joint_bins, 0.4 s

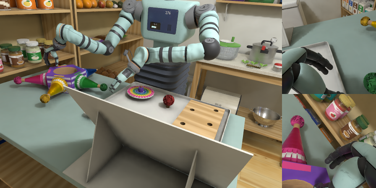R joints 40 11 18 81 12 -128 103, 537 -412 115, 0 0 -100, 19 -98 0, 41, tips 12 15 104, 18 69 106, 3 68 106. L joints 64 35 -78 99 46 -62 133, 492 -27 80, -1 -57 -82, -98 -16 12, 48, tips 12 -9 105, 18 -69 106, 3 -70 106. Torso joints 331. Base. Camera 1159 483 470, -78 -43 -45, -50 86 6

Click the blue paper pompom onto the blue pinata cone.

123 145 108 131 156 154 85 208 128 118 128 128 134 128 128 134 128 154 142 113 122 166 109 85 188 128 129 128 128 127 128 128 127 128 128 128 128 128
